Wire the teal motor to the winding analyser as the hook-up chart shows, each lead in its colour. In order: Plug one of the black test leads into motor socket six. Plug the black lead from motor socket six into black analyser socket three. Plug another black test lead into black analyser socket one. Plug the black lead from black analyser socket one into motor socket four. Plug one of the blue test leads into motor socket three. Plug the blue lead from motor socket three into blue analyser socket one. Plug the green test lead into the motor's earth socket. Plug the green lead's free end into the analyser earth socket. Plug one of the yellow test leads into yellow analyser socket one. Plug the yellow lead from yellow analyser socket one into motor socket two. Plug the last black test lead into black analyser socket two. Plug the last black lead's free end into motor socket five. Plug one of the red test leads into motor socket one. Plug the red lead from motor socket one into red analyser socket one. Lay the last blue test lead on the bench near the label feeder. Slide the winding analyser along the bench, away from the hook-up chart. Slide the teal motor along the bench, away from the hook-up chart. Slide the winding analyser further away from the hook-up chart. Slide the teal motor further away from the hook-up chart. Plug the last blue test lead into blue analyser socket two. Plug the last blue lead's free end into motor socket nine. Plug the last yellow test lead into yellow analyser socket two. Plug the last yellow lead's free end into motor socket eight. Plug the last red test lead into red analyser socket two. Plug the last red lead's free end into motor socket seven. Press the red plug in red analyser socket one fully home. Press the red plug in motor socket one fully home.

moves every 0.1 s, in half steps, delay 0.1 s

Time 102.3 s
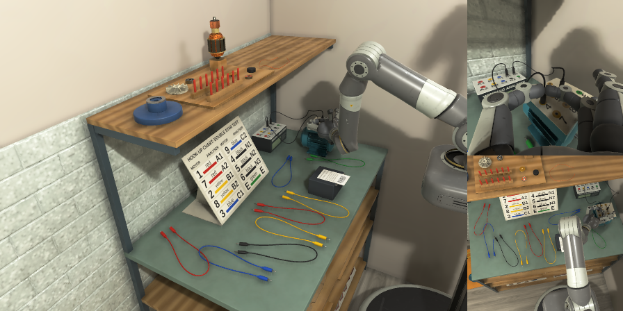C530 R591681644479507597598496522000t500487659i530597675m500509661r470607671e604584542

R500494500t500494499i500517490m500506497r500515488
Rt500489501i500521487m500512500r500514489
Rt500488501i500516489m500514501r500513490
R500500497t500492500i500511491m500509502
R500498492t500497499r500505496
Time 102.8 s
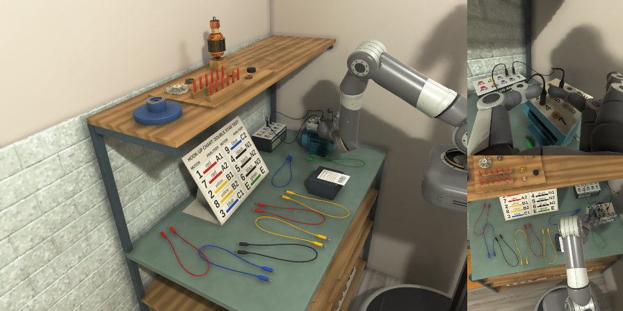C530 R591680644479507597598496522018t500478659i530622660m500520660r470621660e604583542

R502496485t500500499i500502498r500504497
R505494473i500505496m500499500
R507492464r500501499
R509490454i500503497
R511488447501500499500r500501499
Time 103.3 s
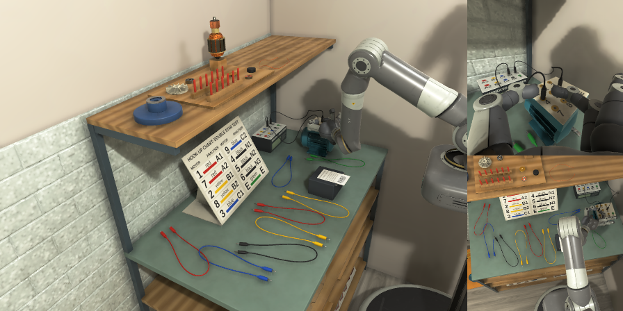C530 R592679637479507597598496522021t500477658i530625657m500521660r470624658e604579538

R509486448503496486500
R506488454501492469500
R496500463498484448500
R489516470495476429500
R484526477492470420500
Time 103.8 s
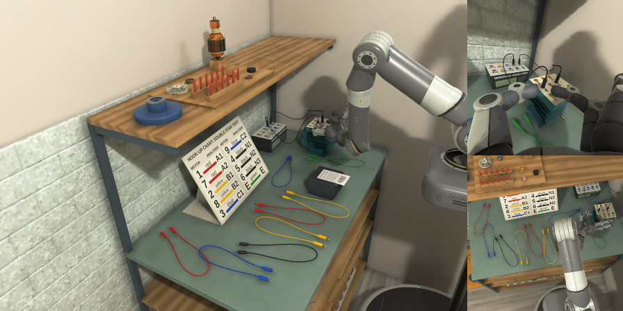C530 R593677624473515595589466531020t500477658i530625657m500520660r470623658e605572529

R482532484489466420500
R481534485489462423500
R482534484489458426500
R479532484487456430500
R479530486486456434500
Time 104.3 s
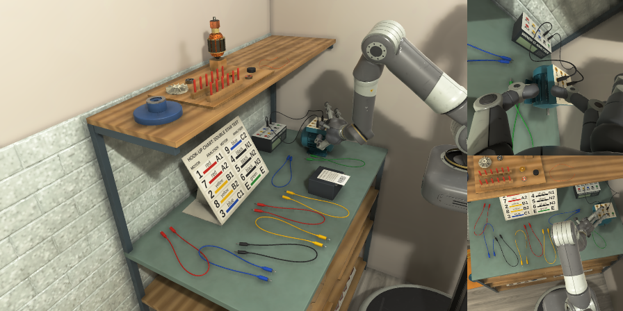C530 R588686619464543583536425555020t500477658i530625656m500520660r470623658e609565525

R478526491483458440500
R478526491482458445500
R478524493482460454500
R476522495482464460500
R477518499483468467500
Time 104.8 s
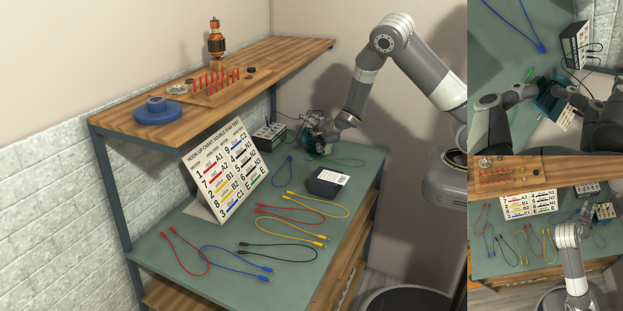C530 R581696616467575558463434566020t500477658i530625656m500520660r470623658e616559527

R477518499483470472500
R479516501483474478500
R479514503484478482500
R476514503485478484500
R474516502484476485500
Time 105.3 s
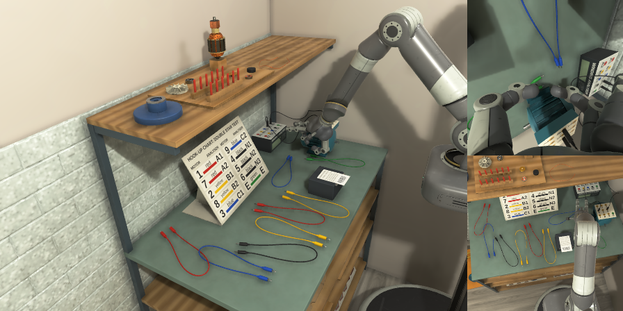C530 R575701615475589538433456560020t500477658i530625656m500520660r470623658e630560546

R469520504481472485500
R461524508477468483500e540560591
R453530511472466482500e522580586
R449536509470466485500
R454538509469472487500
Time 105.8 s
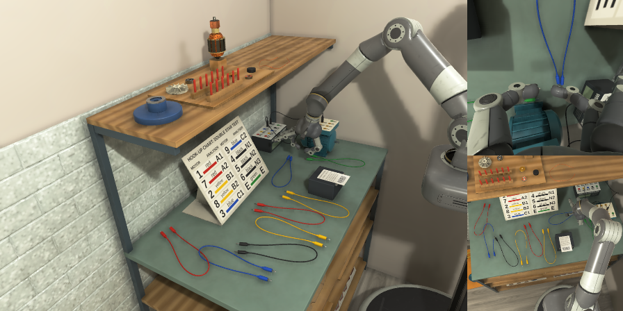C530 R565707617484598513412480543020t500477658i530625656m500520660r470623658e638578569

R461540508471482492500
R469538504476490495500
R479536501483496496500
R490524498492500500500
R497510497497500500500
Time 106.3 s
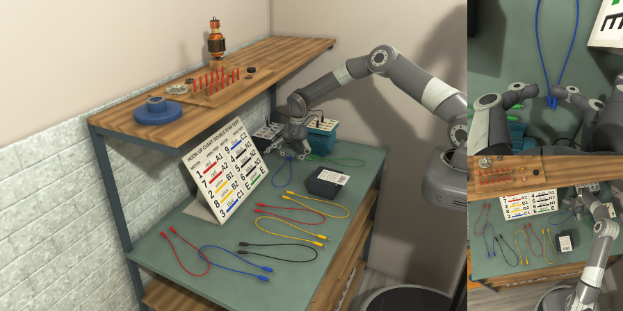C530 R556718618491599489406495534020t500477658i530625656m500520660r470623658e632598577

R499500499
hold
hold
R499510496
R493524490
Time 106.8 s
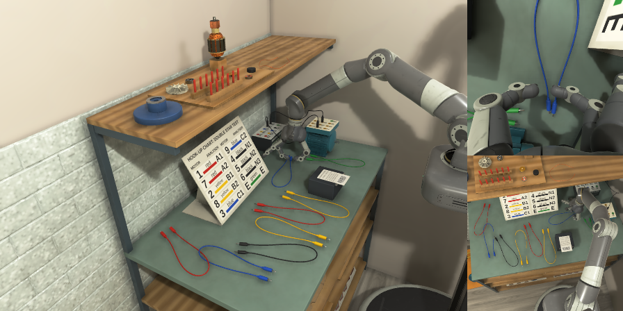C530 R556718618491599489406495534020t500477658i530625656m500520660r470623658e632599577

R492534488
R495532491
R497526494
R499518499
R500512500
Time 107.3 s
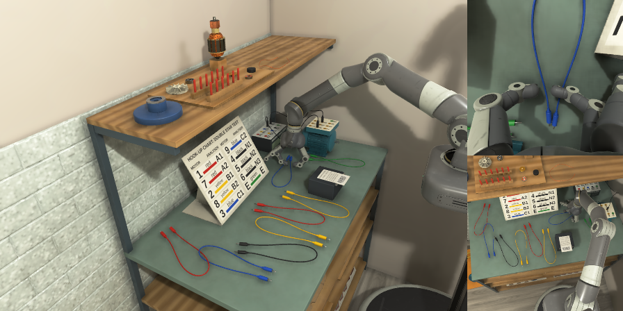C530 R555726615491599489406495534020t500477658i530625656m500520660r470623658e630604577

hold
hold
Rt500504501m500495500
hold
Rm500495500
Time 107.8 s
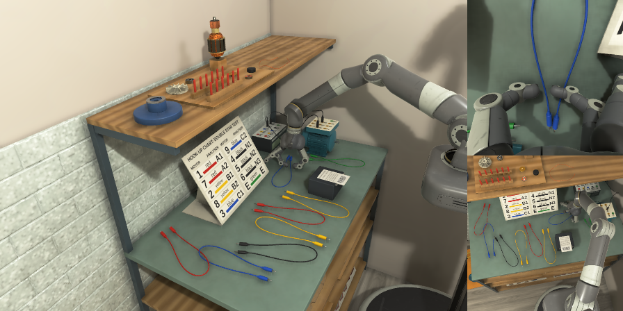C530 R555727615491599489406495534014t500480657i530625656m500517660r470623658e630604577

Rt500503501m500495500
Rt500503501m500495500
Rt500503500m500495500
R499504499t500504500m500495500
Rt500504500m500495500
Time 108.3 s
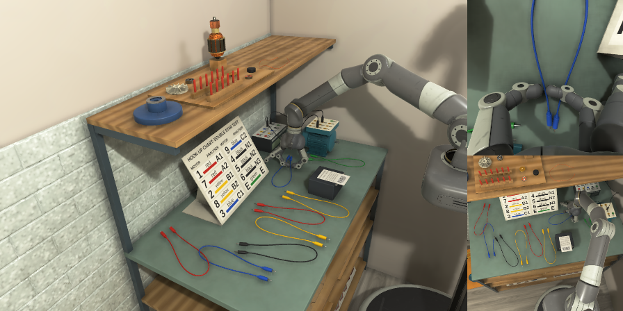C530 R555727615491599489406495534003t500484657i530625656m500510660r470623658e630604577

hold
Rt500504501m500495500
Rm500495500
Rt500504500
Rt500500499m500498499
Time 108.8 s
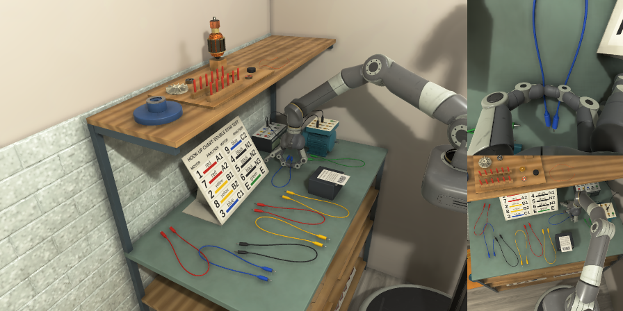C530 R555727615491599489406495534000t500487658i530625656m500507661r470623658e630604577

Rt500507495i500495504m500487492r500499501
Rt500513491i500493506m500478484r500496504
Rt500517489i500493506m500473480r500492507
Ri500492506r500491507
Ri500492506r500492506
Ri500492506r500492506
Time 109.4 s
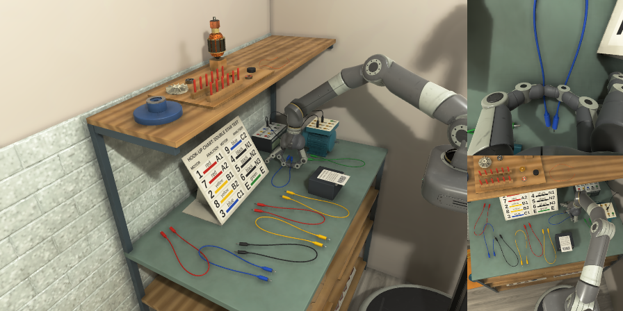C530 R555727615491599489406495534000t500488658i530617663m500505660r470617664e630604577

Rt500517489i500492505r500492506
R503504500i500492505
Ri500492505
Ri500492505
R506500495i500492504
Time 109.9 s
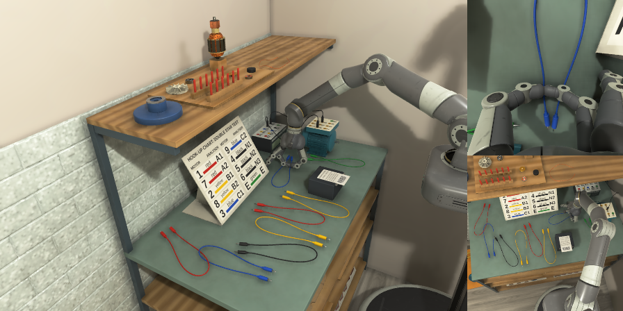C530 R554727616490599490406494534000t500488658i530604672m500506661r470614666e630603578

R513494491
R523492481
R534492472i500496502
R542496466
R544502465
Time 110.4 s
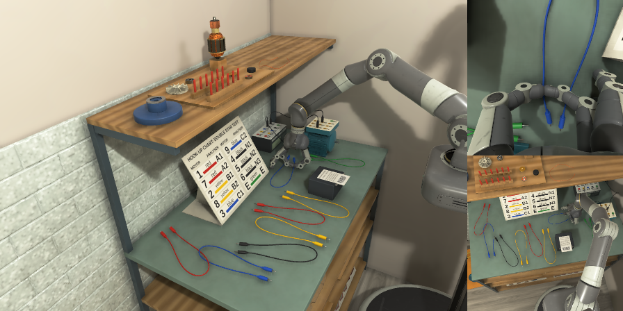C530 R560725611490599489406494534000t500488658i530596676m500506661r470609670e635595577

R534506469i500498501
R522508480t500515491m500476483
R512508489t500516489m500475481r500498501
Rt500517488m500473479
Ri500497501
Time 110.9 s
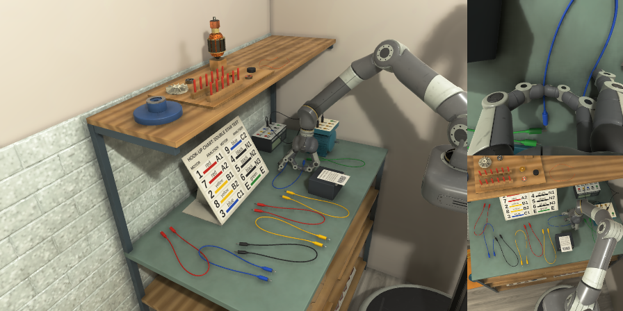C530 R567726605489599490406493534000t500488658i530598675m500506661r470611669e638591577

Rr500495503
hold
Rt500513491i500503499m500480484r500498501
Rt500501497i500511494m500496493r500504497
R503504500t500491501i500519489m500512499r500512490
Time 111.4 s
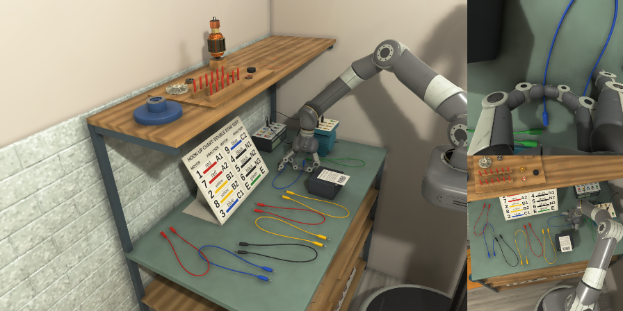C530 R567726605489599489406494534000t500488658i530599674m500506661r470611668e638591577

Rt500489501i500520487m500515499
Rt500489501i500517488m500516501r500511491
Rt500494501i500511491m500508501r500506495
Rt500496500m500502501
R500498500
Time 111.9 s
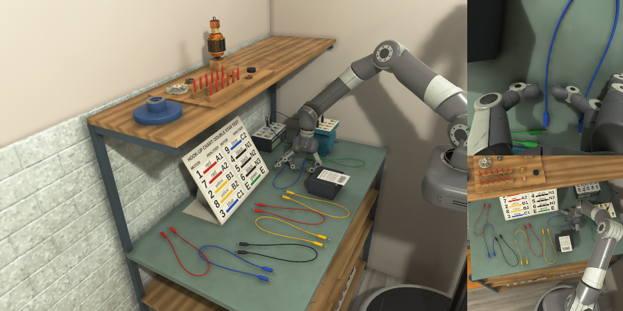C530 R567726605491599489406495534021t500478658i530623658m500521660r470625657e638592577

R500488500m500499500
R500474500t500500499e513486499
R500450500t500501500
R500434500
R499450499
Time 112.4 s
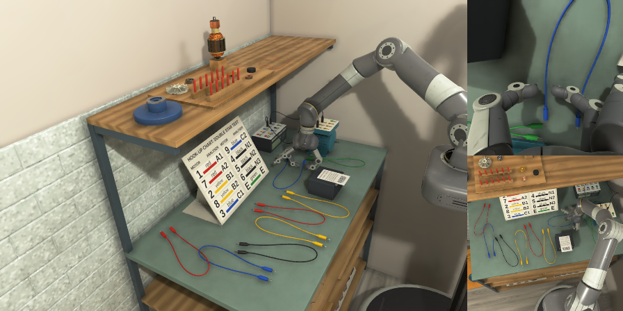C530 R567718605490599489406495534021t500477658i530625657m500521660r470625657e641585575

R499482499
hold
hold
R508500523504500499500
R515500546510498496500
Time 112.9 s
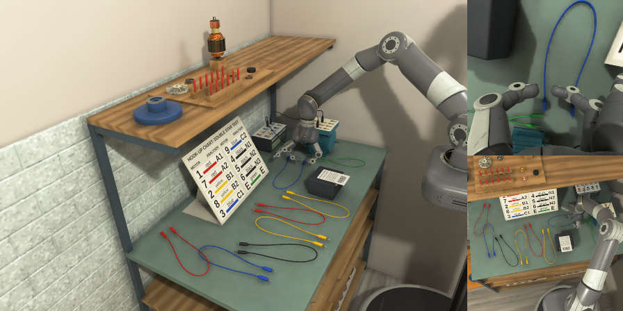C530 R567714606491599489406495534020t500477658i530625657m500521660r470625656e641584575

R518502555511498498500
R516504553511498498500
R516502553512498495500
R512502546512496495500
R507502529
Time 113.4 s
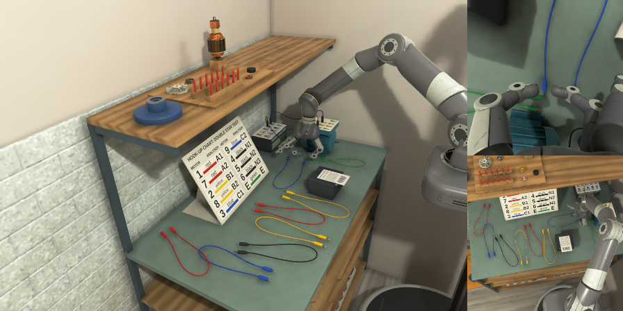C530 R572715621494600499405495532020t500477658i530625657m500521660r470625656e639586575

R504500510
hold
hold
R497522494
R496542490
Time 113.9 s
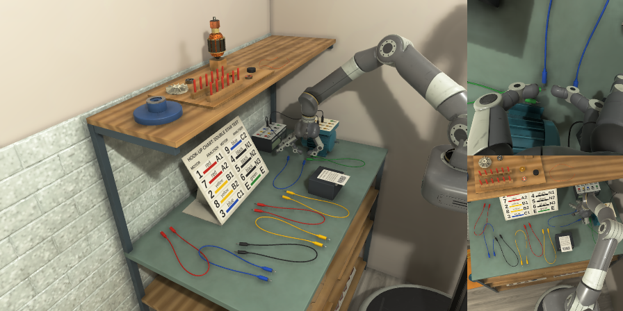C530 R573715623495600501405495531020t500477658i530625657m500521660r470625656e639587575

R496548490
R497540494
R499530496
R499522499
R500512500
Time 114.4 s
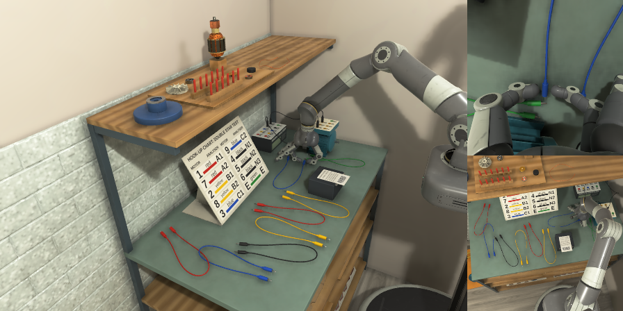C530 R572726621495600501405495531020t500477658i530625657m500521660r470625656e636593577

hold
R499502499
hold
Rt500503501m500496500
Rt500504501m500495500
Rm500495500
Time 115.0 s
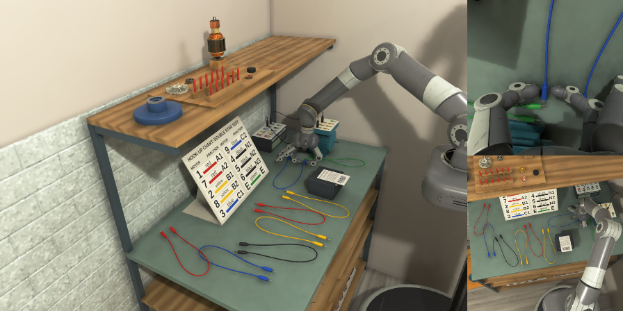C530 R572727621495600501405495531017t500479657i530625657m500519660r470625656e636593577

Rt500504500m500495500
Rm500495500
Rt500503500m500495500
R500502500t500503501m500499500
Rt500504498i500498502m500491495r500497503
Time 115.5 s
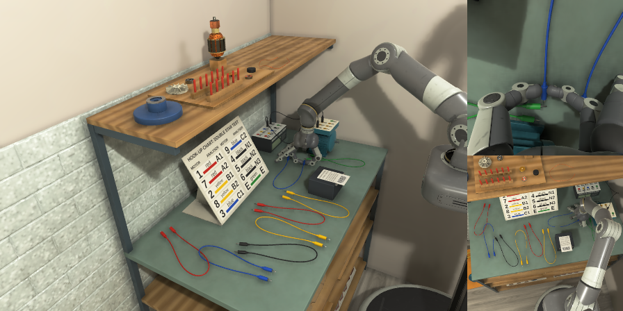C530 R572727621495600501405495531007t500483658i530625657m500513661r470625656e636593577

Rt500509494i500494505m500482488r500493506
R501502501t500514490i500493506m500475482r500493506
R501502501i500492506m500477484r500492506
Rt500514492i500492506m500477486r500492506
Ri500492506m500476485r500492506
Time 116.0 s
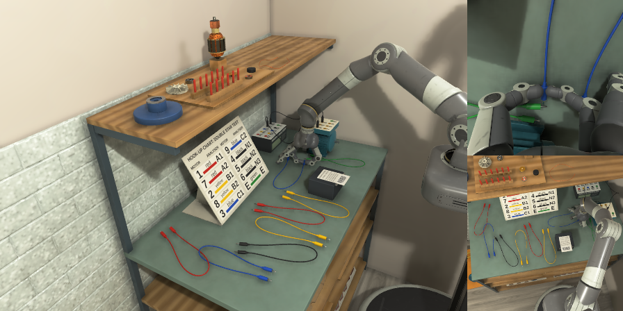C530 R572727621495600501405495531003t500485656i530616664m500511659r470615664e636593577

Rt500514492i500492505r500492505
Ri500492505r500492505
R500498500i500492505m500476484r500492505
R501476499504500502500i500492505r500492505
R500450497511502506500i500492505r500492505e518448484
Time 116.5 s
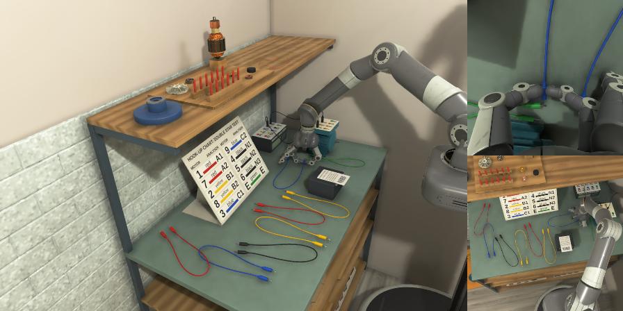C530 R572725621494600503405493531003t500485657i530606671m500511659r470606671e637591576

R497428494519510515500i500492504r500492504
R497420494522522524500
R496426493521532529500i500495502r500495502
R497436494520536533500i500495502r500495502
R500446497515540537500
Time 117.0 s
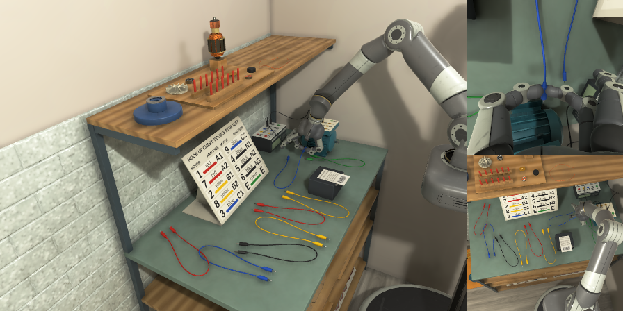C530 R571707620477594523416469545003t500485657i530597675m500511659r470597675e641572566

R503448500512542540500
R506450503510544543500
R507448505508546547500
R512446510505548553500
R516446515502552555500
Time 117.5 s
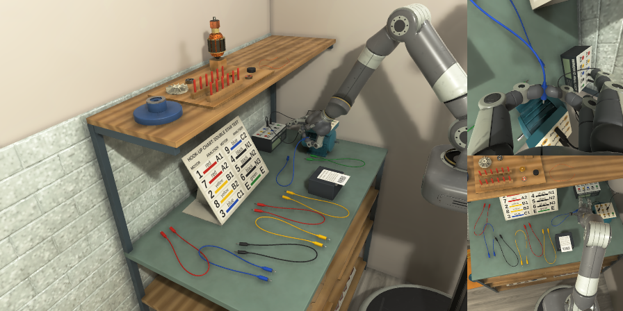C530 R572690622454574548468435569003t500485657i530594676m500511659r470594676e634556544

R522446521497556559500
R524446524495558562500
R528444531492558565500
R531444537489558565500
R533442548490558563500
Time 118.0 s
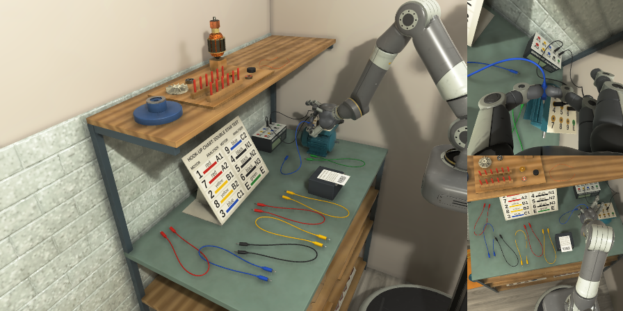C530 R579675629450551570540442571003t500485657i530594676m500511659r470594676e639553543

R534440558492558562500
R535442571493554558500
R533452581495548554500
R530480592501538545500
R524514594506528533500
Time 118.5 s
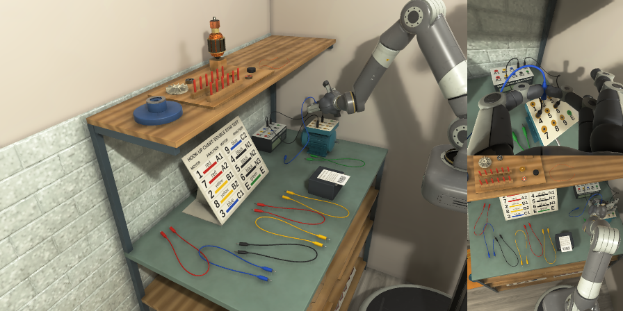C530 R589660651468532589592488537003t500485657i530594676m500511659r470594676e643554548

R512552578505516517500
R505578555
R499574531
R498556515
R498530504
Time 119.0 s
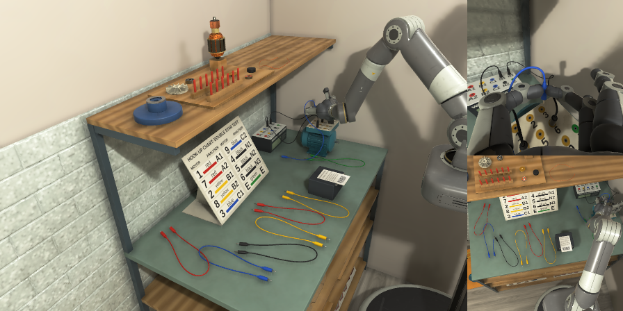C530 R591676665473528592595494530003t500485657i530594676m500511659r470594676e638570563

R500510500t500516491m500474483
hold
hold
hold
Rt500517490i500504498m500474482r500504498
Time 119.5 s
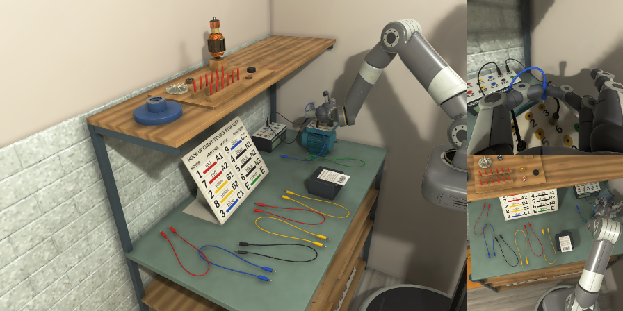C530 R591677665472528592595494530003t500485657i530594676m500510660r470594676e638571564

Ri500515492r500515492
Ri500516491r500516491
Ri500515491m500473481r500515491
Rt500516490i500515490r500515490
Ri500513491r500513491
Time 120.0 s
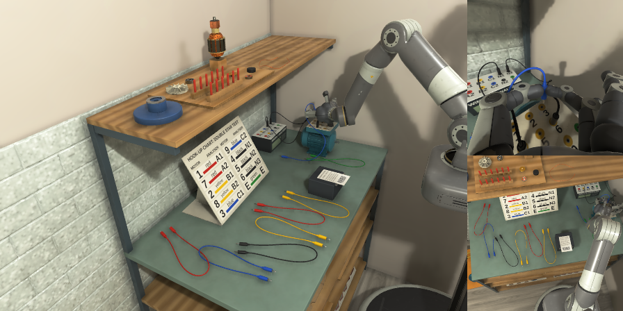C530 R591677665472528592595494530002t500485658i530613666m500511660r470614665e638571564

R497500500i500511492r500510492
Ri500508493r500508493
R500500500
hold
hold
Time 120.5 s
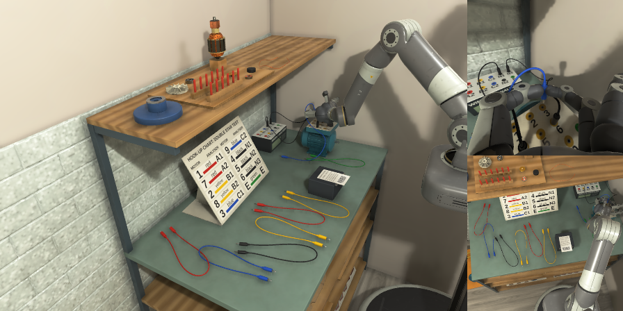C530 R591677665472528592595494530002t500485658i530624658m500511660r470626655e638571564

hold
hold
R502512496
R499524493
R497522497
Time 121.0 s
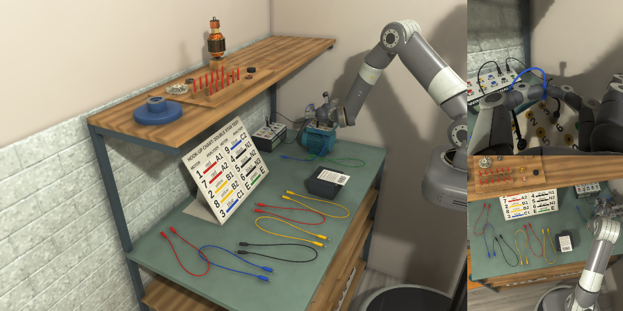C530 R591680664472528592595494530002t500485658i530623658m500511660r470626655e637573565

R499512501
R501508504
R501508504
R500506503
R500504500
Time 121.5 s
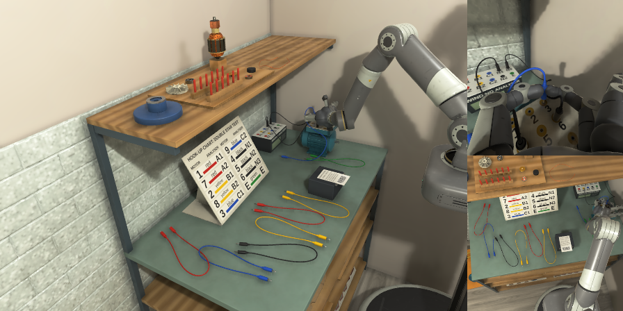C530 R590682665472528592595494531002t500485658i530623658m500511660r470626655e636575566

R501504499
R502506496
R505504493
R505504490
R506504486
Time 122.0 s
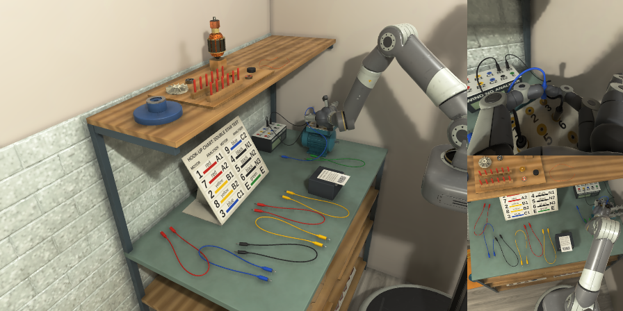C530 R591682664472527592595494530002t500485658i530623658m500510661r470626655e636575566

R509504483
R506506486
R505510493
R502512493
R502514493
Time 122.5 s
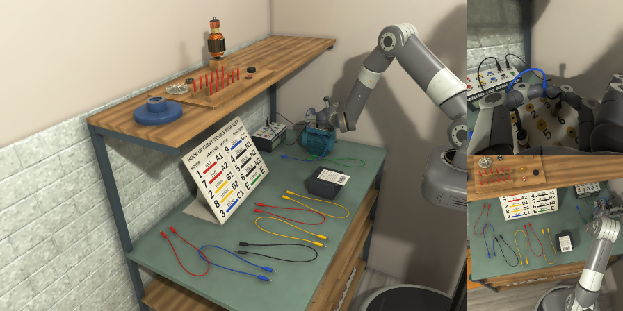C530 R591683663472527592595494530003t500484659i530623658m500510661r470626655e637574566

R502516496
R502516496
hold
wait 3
R500506497t500498499i500503497m500497496r500498502
R500502497t500495499m500509498
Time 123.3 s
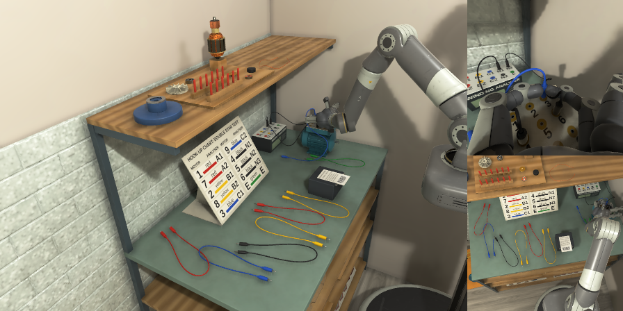C530 R591683663472527592595494530003t500484659i530623658m500511661r470626655e636575566

R499500499t500494499m500510498
R499494501m500511500
R501478499t500498500
R504466496t500501500
R503474497
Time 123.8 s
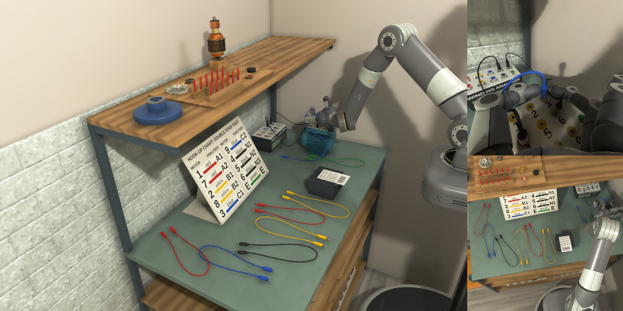C530 R591681663472528592595494530020t500479658i530623658m500522660r470624657e637572564

Rm500499500
Rm500498500
Rm500497500
hold
Rm500497500
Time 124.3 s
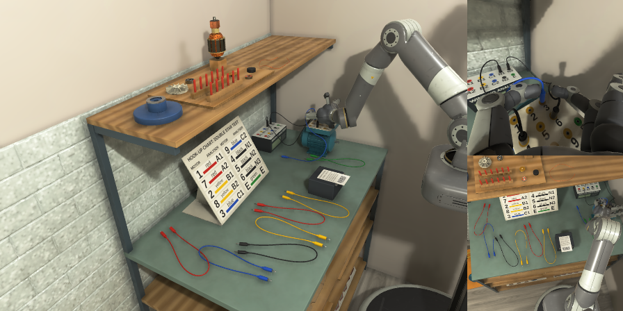C530 R592678663472528592595494530017t500480658i530623658m500520660r470624657e638571564

hold
Ri500501498
Rt500504500m500495500
hold
Rt500504500m500495500
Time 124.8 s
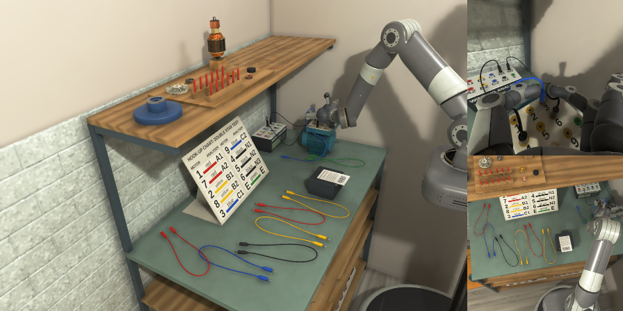C530 R592679663472528592595494530014t500481658i530621660m500518660r470624657e638571564

Rt500504500m500495500
R499500499m500495500
Rt500504500m500495500
Rt500504500m500495500
Rt500504500m500495500
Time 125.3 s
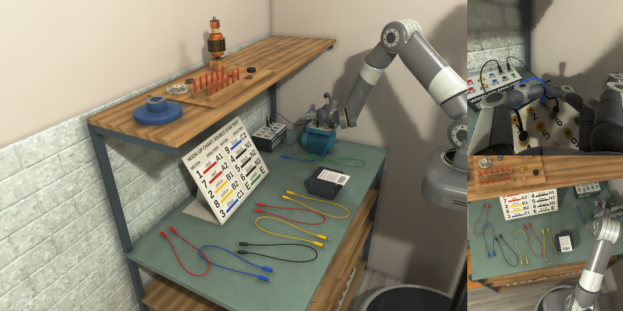C530 R592679662472528592595494530002t500486658i530619662m500511660r470624657e638571564

R500506500t500500499m500498499
R501516499t500507495i500503497m500487492r500496503
R501524499t500513491i500499500m500478485r500493506
R500526497t500518488i500496503m500472480r500493506
R504528496i500495504r500492506
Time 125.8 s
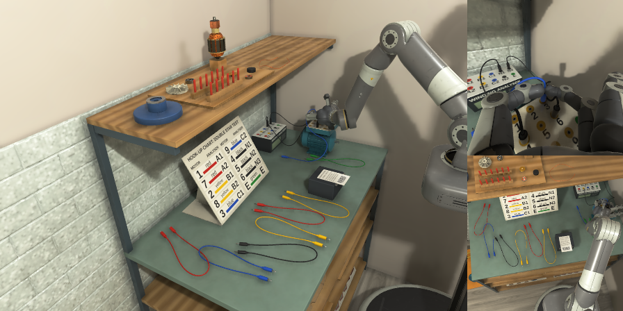C530 R591680663472527592595494531000t500487659i530616665m500509661r470620661e637573565

R504530496i500496503r500492506
R504526496i500497502r500492506
R505528493r500492505
R504524496i500498501r500492505
R503516497496502498500i500497502r500492505
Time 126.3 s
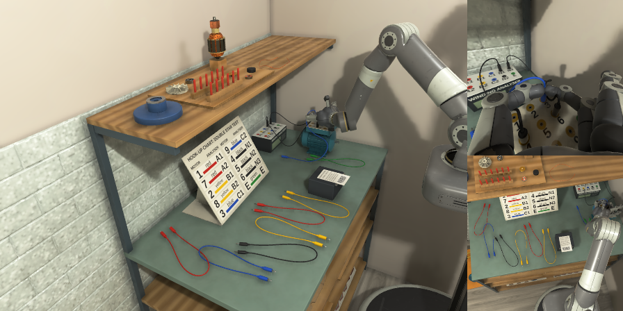C530 R592681662472526592595494531000t500487659i530609670m500509661r470610669e637574566

R503514497i500497502r500492505
Ri500496502
Ri500498501r500497501
hold
Ri500497501r500499500
